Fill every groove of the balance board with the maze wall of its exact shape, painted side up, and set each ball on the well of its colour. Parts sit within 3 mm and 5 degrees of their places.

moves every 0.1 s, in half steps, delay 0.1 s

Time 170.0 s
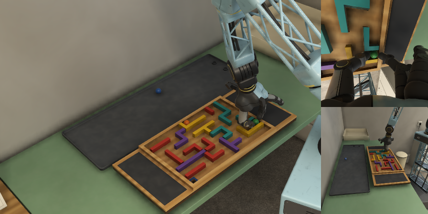C537 R565792601522596519573471562022t500475676i530611668m500521678r470610668e536621540

hold
hold
hold
Rt500499500
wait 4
R499488501
R496476504500498500500
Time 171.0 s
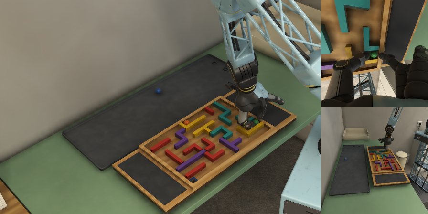C537 R565792601522596519573471562025t500474676i530613667m500523678r470612667e536621540

R482476516499496501500i500504497m500501500r500505497
R465484527499496501500t500499500i500507494m500503500r500509494
R440492547497494503500t500498500i500507494m500504500r500509493
R413496569499490504500i500507494
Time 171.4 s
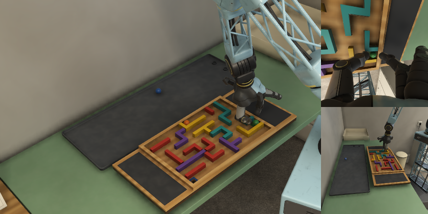C537 R563788602522596518571472564026t500474675i530616665m500524678r470617663e536619537

R399504583497488506500t500496501
R401504579496488504500i500504497r500503498
R399498578496488507500
R398500579496488507500i500502499r500502499
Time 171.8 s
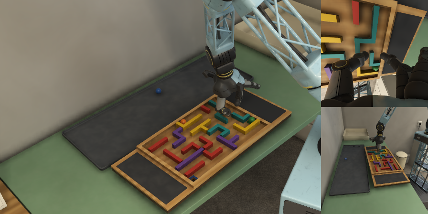C537 R544787618518597517567475570031t500472676i530623659m500527678r470623659e532624541

R398500582496488507500
R399500581494486506500
R398500579494486506500i500501499r500501498
R399500581497488506500
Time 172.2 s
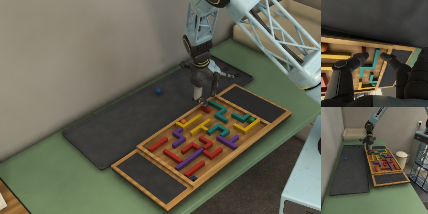C537 R522787634513598514561481577032t500471676i530624658m500527678r470623659e529632549

R399500581497488506500r500504497
R399500581496486507500
R399500581494486506500r500504496
R401500579494488506500r500501499
